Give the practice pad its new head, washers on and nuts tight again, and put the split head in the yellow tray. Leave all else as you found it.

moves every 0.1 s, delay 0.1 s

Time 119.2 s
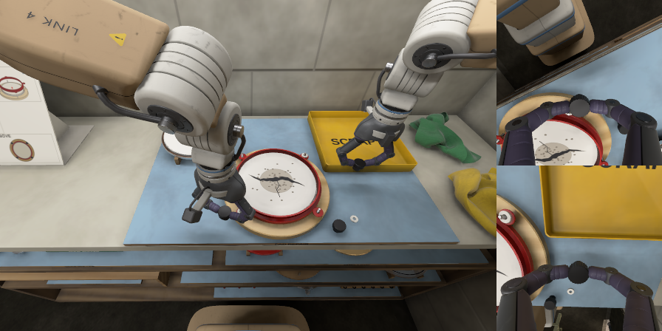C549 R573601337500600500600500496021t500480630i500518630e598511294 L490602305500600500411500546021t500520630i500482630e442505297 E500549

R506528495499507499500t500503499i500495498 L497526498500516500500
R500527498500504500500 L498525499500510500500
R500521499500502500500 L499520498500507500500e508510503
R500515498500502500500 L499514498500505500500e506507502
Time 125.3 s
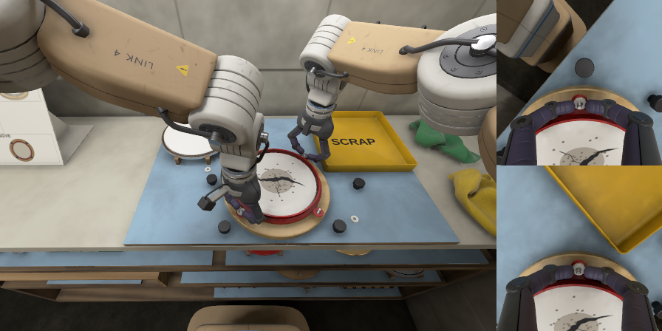C549 R543609354500600500571500429012t500485630i500514631e561527303 L499609311500600500429500570012t500516630i500487630e452510296 E500549

R500488497 L499488498
R500487497 L499488498
R501488497 L499489499
R504491493500503500500 L496491499499502500500
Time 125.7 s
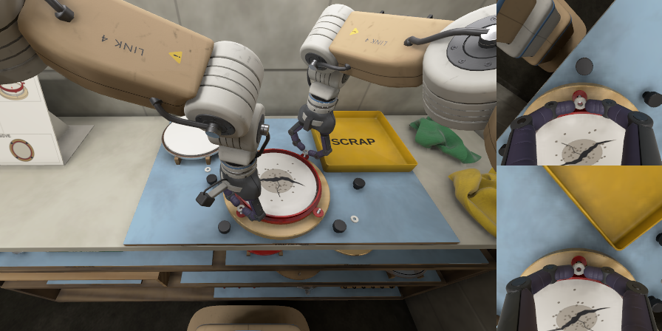C549 R543605354500600500571500429012t500485630i500513631e561525303 L499605310500600500429500570012t500516630i500487630e452508295 E500549

R508495486500509499500e522488500 L489494498499504500500
R514498477499516499500e537485499 L481497497500507500500
R519497469500523500500e547484496 L474497496500509500500
R524496463500529501500e553487492 L467497495500512500500
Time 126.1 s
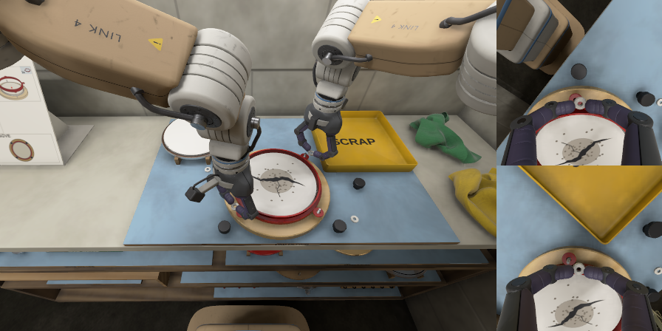C549 R545603351501600500564500423012t500485630i500513631e571519302 L496602310500600500432501573012t500516630i500487630e447505295 E500549

R528496458499533501500e552489488 L462498495500514501500
R528500457499534500500e547493486 L465505495500513501500
R525506461499532500500e538501488 L475516496500510500500
R518516472499526500500 L485524498499506500500
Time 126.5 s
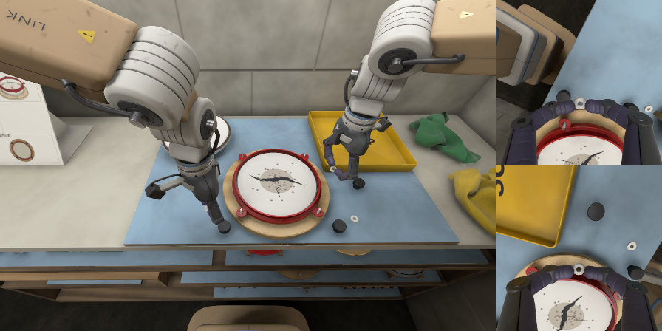C549 R557602334500600501519501402012t500485630i500513631e594514297 L480603309500600500448500586012t500516630i500487630e435502296 E500549

R509525486498516500500 L494525499500503500500
R503529495498508500500 L498523499500502500500
R500524498499505500500 L499518499e507512505
R499518498500503500500 L499513499500501500500
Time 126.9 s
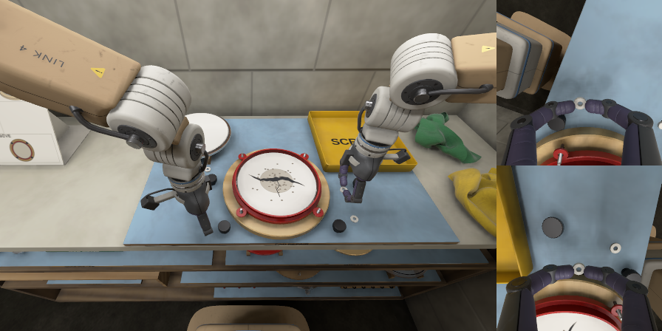C549 R562612326500600500492500400012t500485630i500513631e601520296 L476613308500600499454501589012t500516630i500487630e433509299 E500549

R499512498500502500500 L499509498t500494497i500508497
R500508499 L500506498
R500503499501501500500 L499502499501500500500
hold
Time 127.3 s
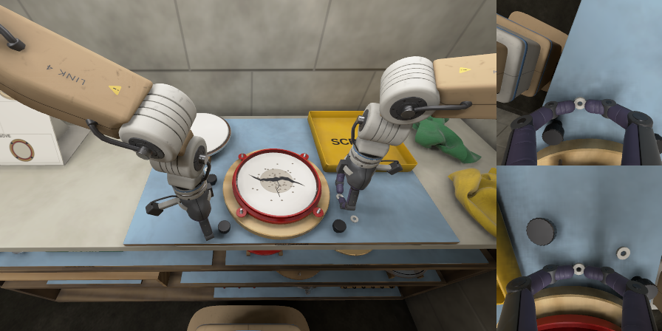C549 R562618326500600499489499401012t500485630i500513631e601524297 L476618308500600499455501589012t500515630i500487631e435512300 E500549

hold
hold
hold
R499499499500503499500t500504498i500493497 L500499499500497500500t500496498i500506497
R499498499500506499500t500501499i500498499 L500498499500494500500t500499499i500502499
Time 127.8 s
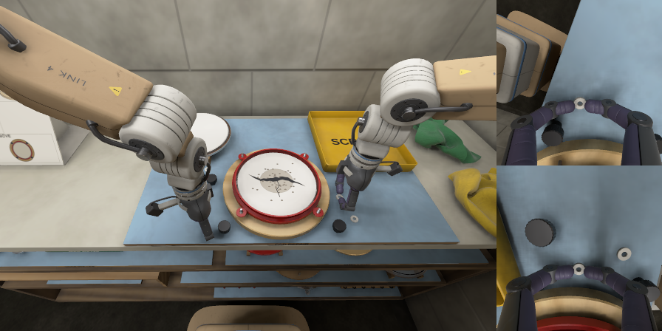C549 R562618326500600500488500401012t500485630i500513631e601524297 L476618308500600500455500589012t500515630i500487631e435512300 E500549

R499493499500503500500t500499500i500501500 L499492499500497500500t500501500i500499500
R500486499500499500500t500497500i500503500 L499484499500501500500t500503500i500497500
R500476499500501500500t500495500i500505500 L500474498500500500500t500505500i500495500
R498470498500507500500i500505500 L501467500500494500500t500503500i500495500
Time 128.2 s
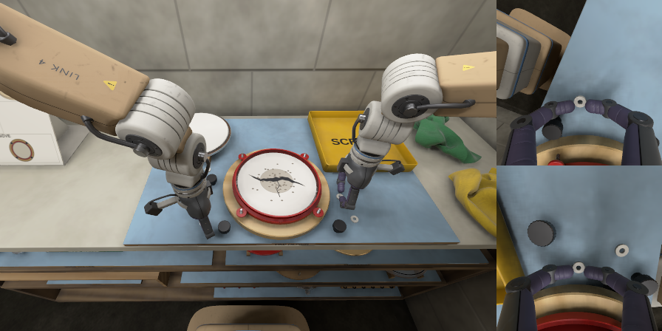C549 R562616326500600500484500401014t500484630i500514631e601523297 L476615308500600500452500587014t500516630i500486631e434510299 E500549

R495466500500512500500t500498500e495480496 L506465507500483500500
R493466502500519500500e489475496 L512467517500473500500
R488476504500532500500e484480499 L519480527500465500500
R484488505499545500500e481491504 L525493533500461500500
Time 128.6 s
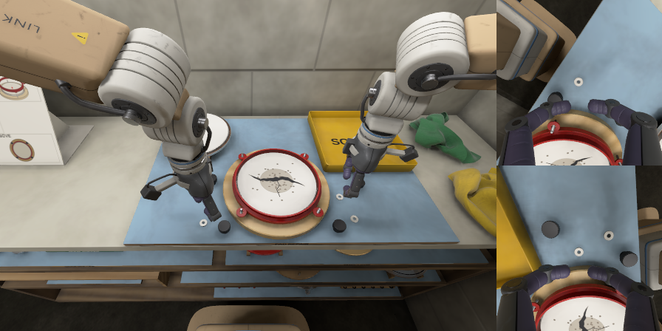C549 R561603327500600500467500406022t500480630i500519631e600514295 L479601312500600500433500574021t500520630i500481631e434503296 E500549

R481496507499551500500e479501508 L525499533500461500500
R479498507500552500500e478501508 L522499529500465500500
R479498506500548500500e479502507 L517499523501472500500
R482498505500542500500e482503506 L514499518502478500500
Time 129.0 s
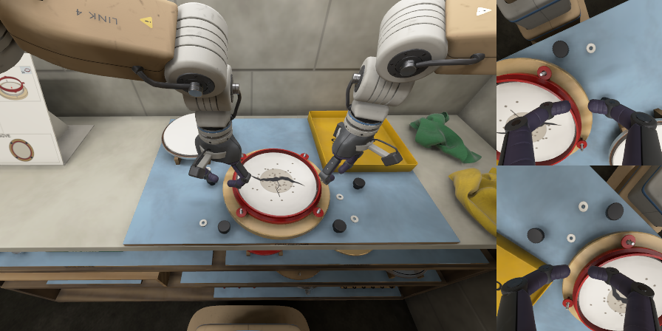C549 R553600330500600500414500449023t500480630i500519631e592512297 L489600326500600499404500527022t500520630i500481631e446509297 E500549

R486499503500532500500e485501504 L510500512501484500500
R490499502501522500500e488498502 L507499509501489500500
R495499501501512500500 L503499504501494499500
L500499500
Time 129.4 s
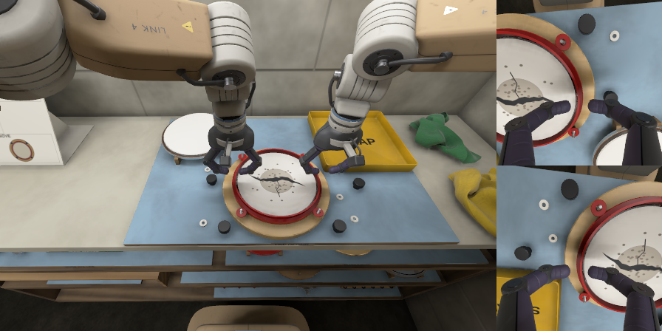C549 R548600332500600500400500493023t500480630i500519631e586511298 L494600332500600499400500503022t500520630i500481631e454513297 E500549

hold
hold
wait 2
R499498499
R498498500
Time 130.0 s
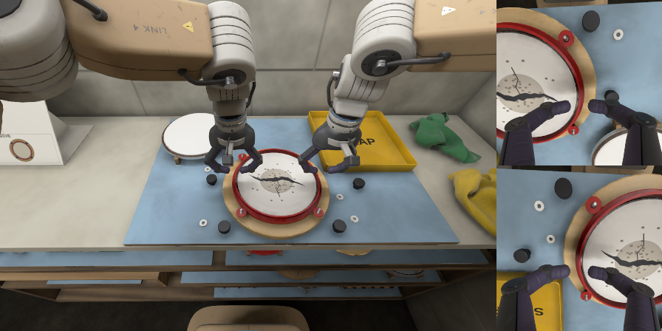C549 R547600332500600500400500500023t500480630i500519631e586511298 L494600333500600500400500500022t500520630i500481631e454513297 E500549

hold
hold
hold
R500505499t500503499i500497499 L499505498t500498500i500502500
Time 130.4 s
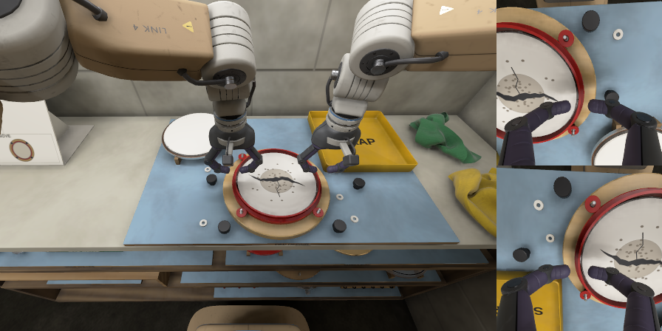C549 R547600333500600500400500500023t500480630i500519631e585511298 L494600333500600500400500500022t500520630i500481631e454513297 E500549

R500511499t500505498i500494497 L499511498
R499514498t500502499i500498499 L499514499
R499513499500500500500t500500501i500501501 L499513499
R499511498 L498510498
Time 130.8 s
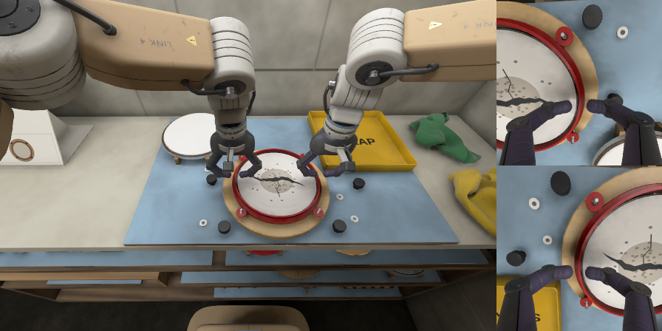C549 R547605332500600500400500500016t500483629i500516629e585514299 L494605333500600500400500500018t500518630i500483631e454516298 E500549

R499507499t500499501i500501501 L499507498
L499503498
L499500499
hold
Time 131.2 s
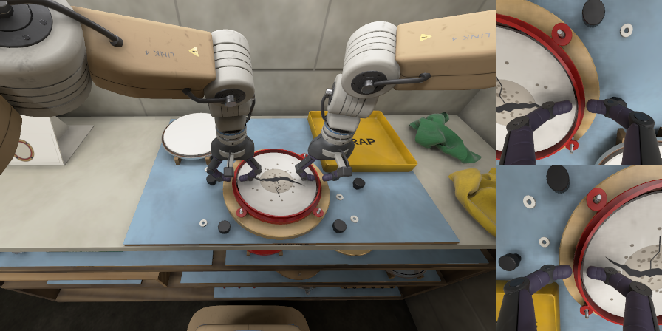C549 R547608333500600500400500500018t500482630i500517631e585516300 L494608332500600500400500500018t500518630i500483631e454518299 E500549

hold
R500499498t500505500i500495500 L499499498t500496500i500505500
R500500498 L499500498
Rt500505500i500495500 Lt500496500i500505500
R499499499t500503500i500495500 L499499499t500497500i500506500
Rt500503500i500495500 Lt500497500i500505500
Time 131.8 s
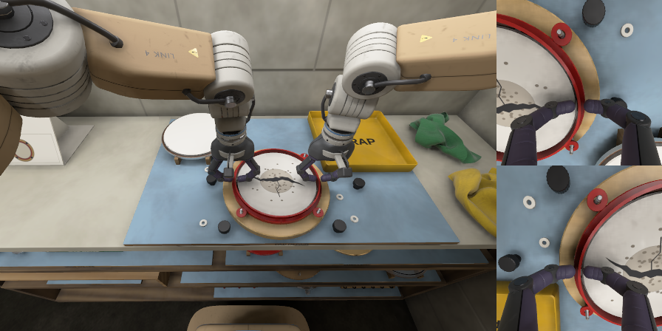C549 R547608332500600500400500500009t500487630i500513631e585517300 L494608332500600500400500500009t500514630i500487631e453518299 E500549

Rt500503500i500495500 Lt500496500i500506500
Rt500504500i500495500 Lt500496500i500505500
Rt500504500i500498500 Lt500496500i500501500
Rt500502498i500495497 Lt500498498i500506496
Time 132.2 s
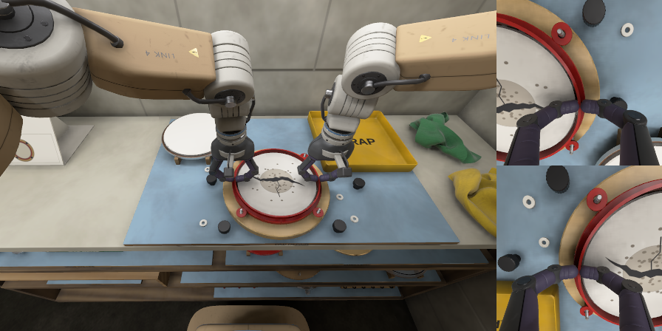C549 R547608332500600500400500500000t500491630i500508631e585517300 L494608333500600500400500500000t500510630i500493632e454518299 E500549

Rt500508493i500485489 Lt500492493i500516488
Rt500514488i500476480 Lt500486488i500525480
Rt500516487i500474478 Lt500484487i500526477
Rt500516488i500473478 Lt500484488i500527478
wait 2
R500495499 L498496499i500527477
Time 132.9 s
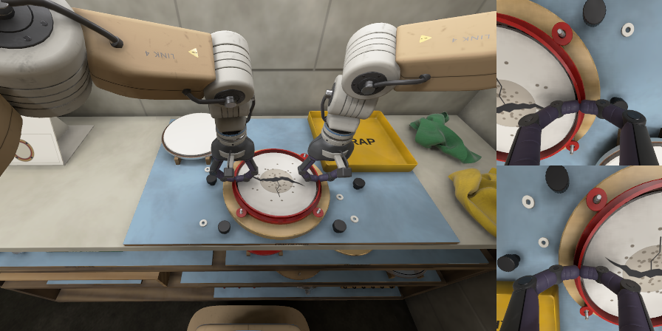C549 R546608332500600500400500500000t500492629i500507631e585517300 L494608332501600500400501500000t500508629i500494631e453518299 E500549

R500492499 L498492498
R500488498 L498488498
R500486498 L498486498
R500485499 L498485499500500501500
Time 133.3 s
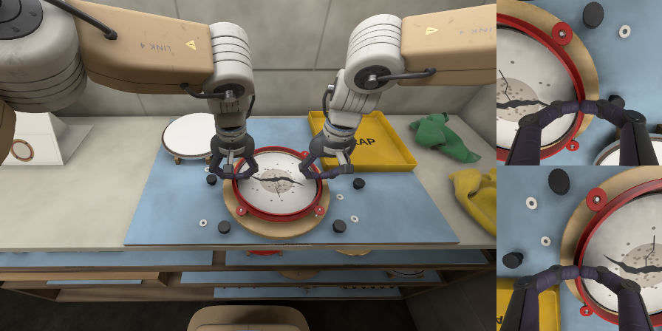C549 R546605332500600500400500500000t500493629i500507631e585515300 L494605332501600500400501500000t500508629i500494631e453517299 E500549

R499485499 L497486499
R495486497 L493486498
R488487496 L486487496
R477491494 L475491493
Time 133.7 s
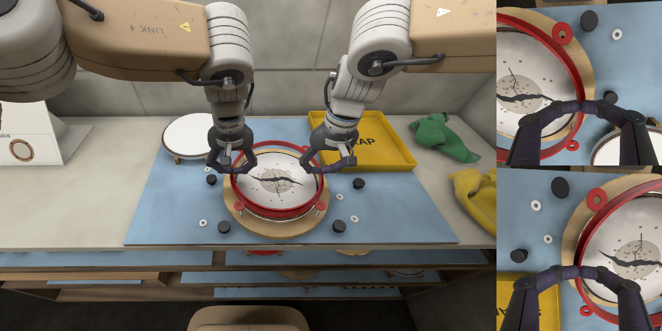C549 R545600332500600500400500500000t500493629i500507631e585512299 L493600332500600500400500500000t500508629i500494631e452513298 E500549

R467496492 L465497491e467490503
R459498490 L458499490
R456498489 L455498490
R458499490e463500499 L456498490
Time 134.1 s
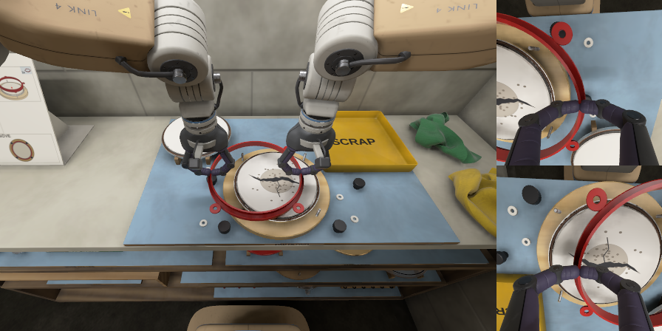C549 R533598330500600500400500500000t500493629i500507631e575512300 L481599330500600500400500500000t500508629i500494631e439509298 E500549

R462499491e465502498 L460498490
R468498492e470503497 L466499491
R472499492 L471499493
R477499493 L476499494
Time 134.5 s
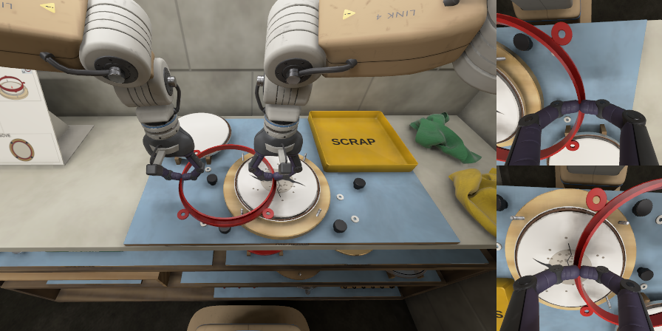C549 R515598326500600500400500500000t500493629i500507631e562512299 L463598326501600500400501500000t500508629i500494631e423507297 E500549

R481499494 L480498495
R487498496 L485498496
R492498497 L490498497
R496499498i500473476
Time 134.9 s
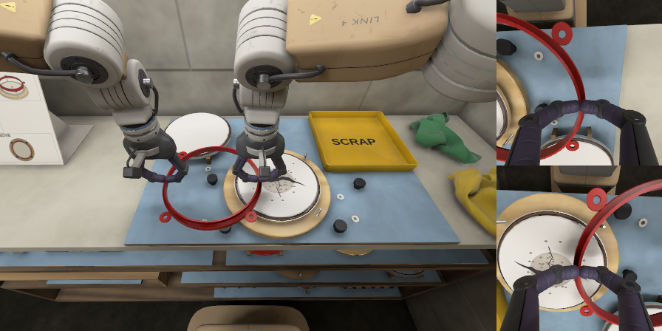C549 R508598325500600500400500500000t500493629i500507631e554513297 L456598325501600500400501500000t500508629i500494631e415506295 E500549

L498499498
hold
R502498498
B500501500
B500509500
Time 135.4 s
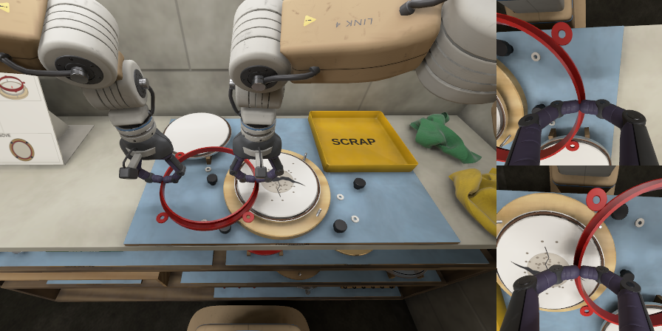C549 R507598324500600500400500500000t500493629i500507631e552513297 L455598324500600500400500500000t500508629i500494631e414506295 E500549

B500523500
B500537501
B500547501
B501555501
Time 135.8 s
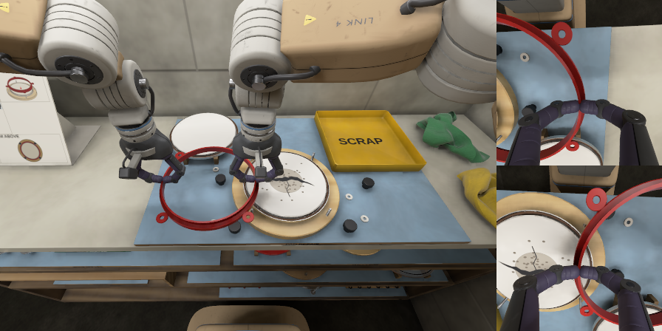C549 R506598324499600500400499500000t500493629i500507631e551513297 L454598324500600500400500500000t500508629i500494631e412506295 E500549

B501555501
B500550502
B500541501
B500525501
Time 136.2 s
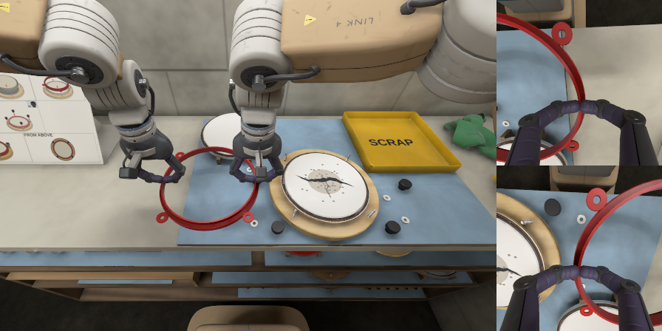C549 R507598324500600500400500500000t500493629i500507631e553513297 L455599324501600500400501500000t500508629i500494631e414506295 E500549

hold
hold
hold
hold
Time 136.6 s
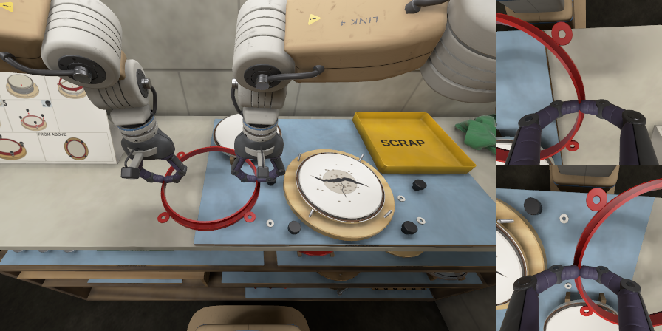C549 R508598324500600500400500500000t500493629i500507631e554513297 L456598324500600500400500500000t500508629i500494631e415506295 E500549

hold
hold
hold
R502502498 L502502498500500500500
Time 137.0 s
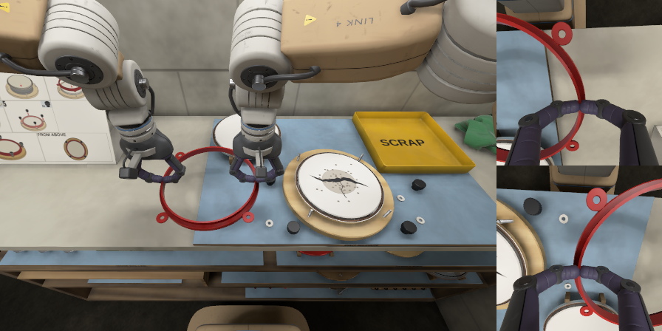C549 R507598324500600500400500500000t500493629i500507631e553513297 L455599324501600500400501500000t500508629i500494631e414506295 E500549

R503507498 L502507498
R503514497 L502513498
R503519498 L502518498
R502521498 L502522498
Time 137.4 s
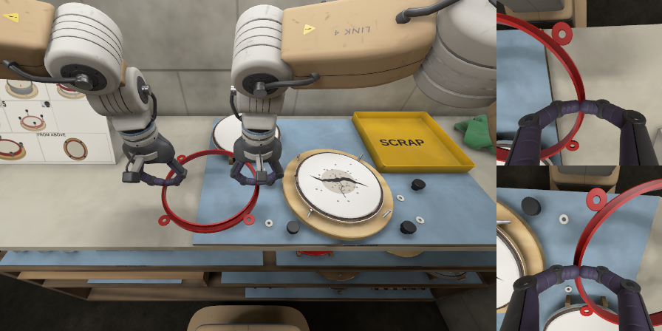C549 R507602324500600500400500500000t500493630i500507631e553515298 L455602324501600500400501500000t500508629i500494631e414509296 E500549

R501522499 L501522499
R501519499 L501518499
R501515498 L501515499
R501510498 L501511498
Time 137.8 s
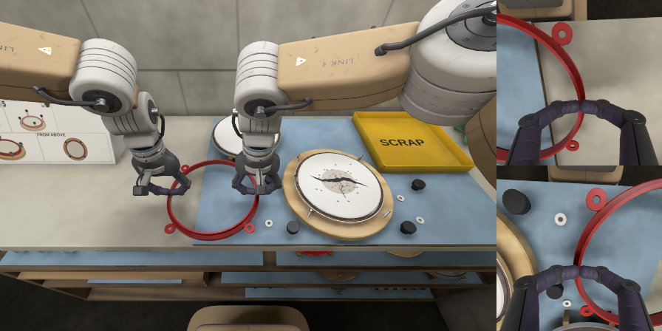C549 R507611324500600500400500500000t500493630i500507631e552522300 L455612324501600500400501500000t500508629i500494631e414515299 E500549

R501507498 L501507499
hold
hold
R502499499
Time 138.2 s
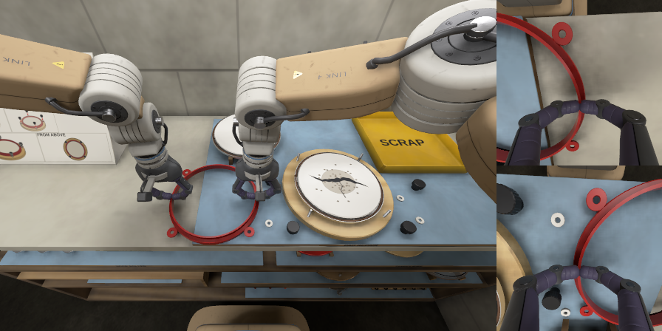C549 R507615324500600500400500500000t500493630i500507631e552524300 L455615324501600500400501500000t500508629i500494631e415518300 E500549

hold
Rt500515489i500473475
hold
L501498498
R502498499
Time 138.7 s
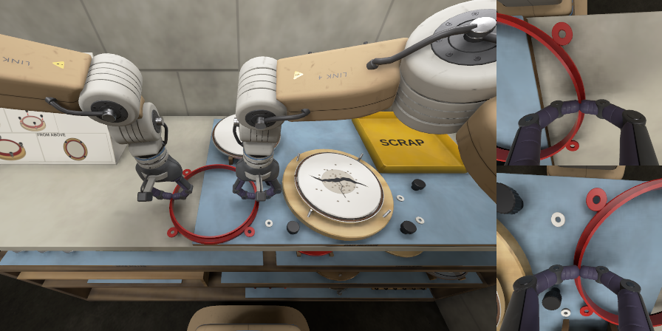C549 R507615324500600500400500500000t500493630i500507631e552524300 L455615324501600500400501500000t500508629i500494631e415518300 E500549

hold
L501498499
hold
Lt500484488i500527475
Rt500508495i500484489 Lt500492494i500516489
R502498498t500499500i500499500 L501497499t500501500i500501500
R502494498t500498500i500502500 L501494499t500502500i500498500
R501488499t500496500i500504500 L500489499t500504500i500496500
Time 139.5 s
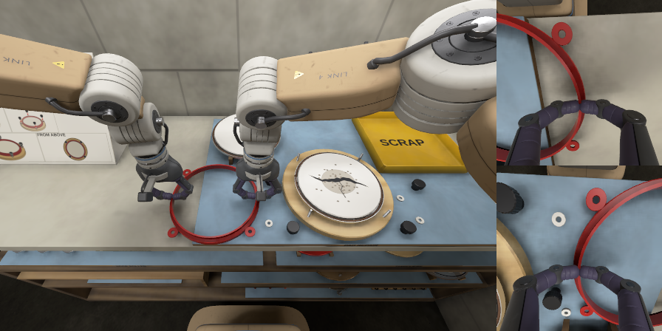C549 R508615324500600500400500500000t500492630i500507631e553524300 L456615324501600500400501500000t500509630i500494631e415517300 E500549

R501480499t500490500i500511499 L500482498t500511501i500488499
R501472498t500480500i500522499 L501474498t500520501i500478499e501483494
R503468497501498501500t500478506i500530512 L503466500t500521506i500469512
R507472496502494501500t500472515i500534516 L506461501501500500500t500529515i500466516
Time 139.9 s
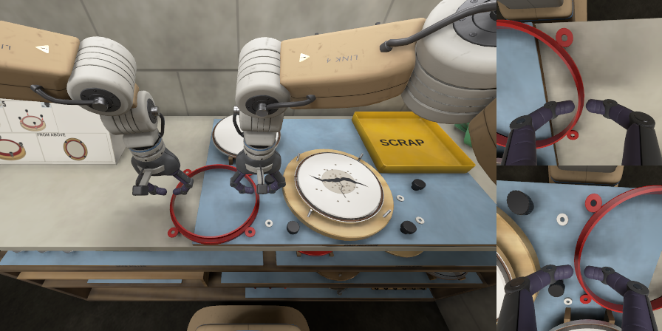C549 R508607324500600500400500500021t500480630i500518631e553519299 L456608324501600500400501500022t500521631i500482631e414513298 E500549

R510481496503490502500t500467514i500537512 L512466504505502498500t500533514i500463512
R509490496504486503500t500463508i500530505 L519480508510504496500t500533508i500470505
R509494496505483503500i500523500e520491500 L525491510514505494500t500525501i500477500
R509497496505482503500t500487500e520491499 L529497511516505494500
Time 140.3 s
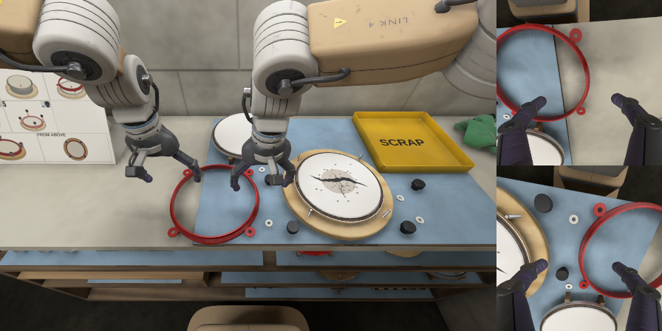C549 R511599323497600505401497486107t500439647i500562647e561513299 L460596327504600508400504503106t500561647i500438647e414505295 E500549

R510497495506482503500e522494500 L530499512516505493500
R511498495506482503500t500499500i500501500e523498501 L530499512516505493500i500499500
R511499495506482503500e524498500 L529499512516505493500
R512499496506482503500 L530499513517505493500
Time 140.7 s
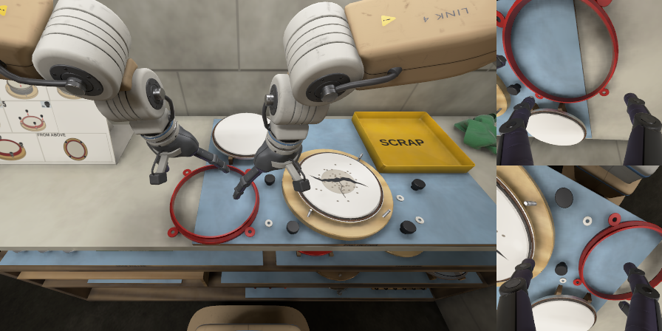C549 R514598322490599512409496459126t500426646i500575646e570510299 L473595333515595529401511512126t500575646i500425646e416506296 E500549

R511498496505483503500 L529500512516505493500
R511499495505483503500 L528500512516505493500e509511507
R511499495506483503500 L524500510514505494500e509510506
R511499496506482504500 L520500508512504495500
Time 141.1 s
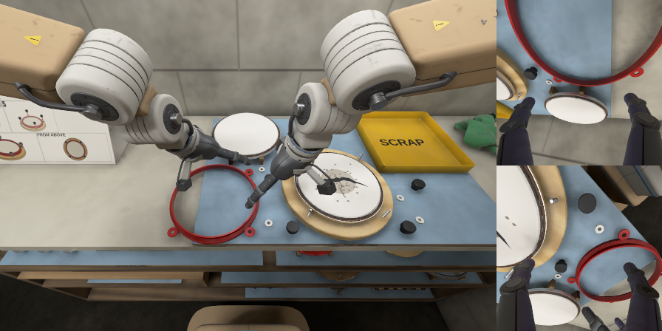C549 R519598320482597516423496437126t500426646i500574646e580509298 L485595339526583548404517523126t500575646i500426646e420510298 E500549

R510499496505482504500 L516500507510503496500
R510499496505485503500 L511499505507502497500
R507499496504489502500 L507499502504501498500
R503499497 L503499500502501499500
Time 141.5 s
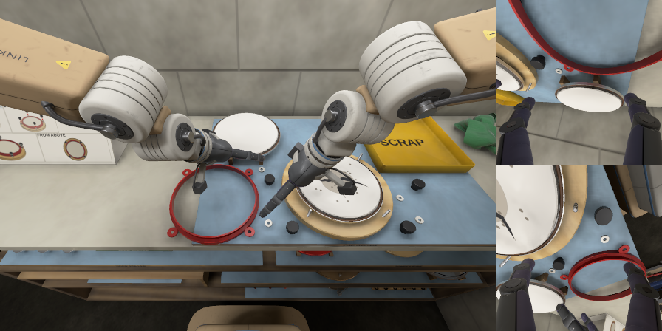C549 R523599319473594519441499419126t500426646i500574646e591510297 L493595343533574558406519530126t500575646i500426646e423513300 E500549

hold
hold
hold
hold
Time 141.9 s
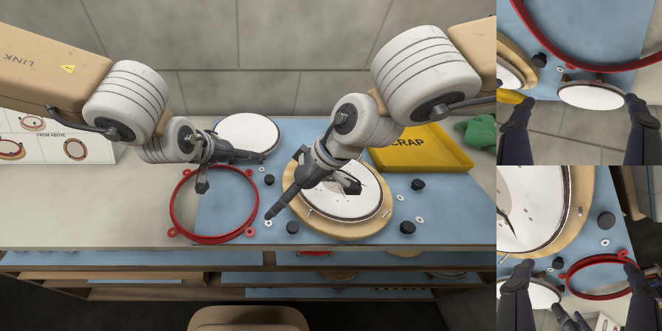C549 R524599319471594519445500417126t500426646i500574646e593511296 L493595343534573559407519531126t500575646i500426646e423514300 E500549

hold
R498498499
hold
hold
R500499499
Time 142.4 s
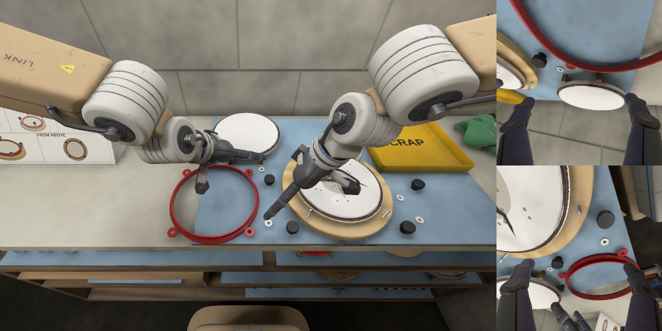C549 R523599319471594519445500417126t500426646i500574646e592511296 L493595343534573559407519531126t500575646i500426646e423514300 E500549

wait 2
B500493500
B500481500
R503499499500499500500 B499467500
B499455500
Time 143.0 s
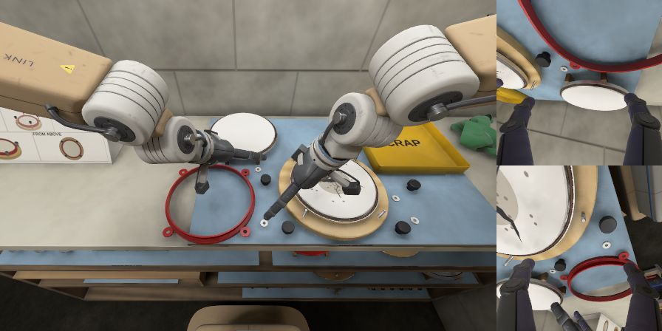C549 R524598319471594519445500416126t500426646i500574646e592511296 L494595343535573559407519531126t500575646i500426646e422514300 E500549

B499446500
B499440500
B499437500
B499438500
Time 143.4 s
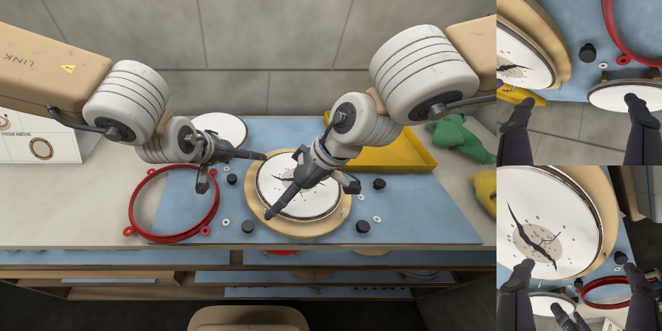C549 R523599319471594518446500416126t500426646i500574646e590511296 L494595343534573559407519531126t500575646i500426646e420514301 E500549

B499443500
B499451500
B499463499
B500475499
